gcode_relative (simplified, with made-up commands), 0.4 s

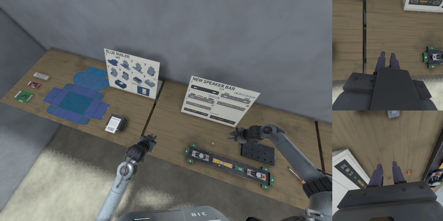R 337 -488 58, 10 22 -97, -92 38 0, 28. L 353 66 174, 49 -31 -82, -53 -85 0, 16. Base. Head -4 68. Camera 217 -5 945, 38 -3 -93, -7 -100 0

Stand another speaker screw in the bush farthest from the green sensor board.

M100 (base) -31.8 82.4 0.0
